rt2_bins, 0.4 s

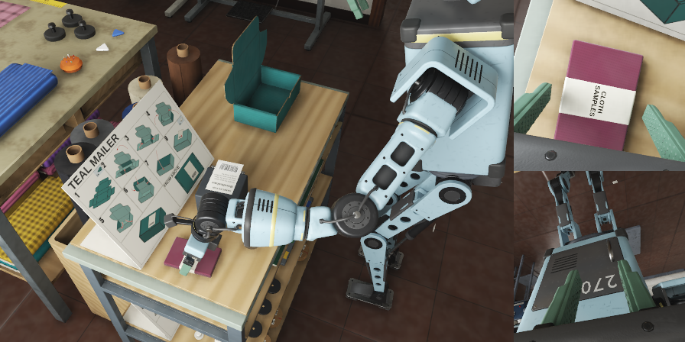R 291 -93 1196, -55 3 -84, -7 -100 1, 43. L 494 639 859, 33 3 -94, 9 -100 0, 107. Base. Camera 100 1165 1895, 25 -61 -75, -93 -38 0

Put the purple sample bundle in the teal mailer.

0 128 128 128 128 128 128 154 133 128 114 128 128 128 9 128 128 128
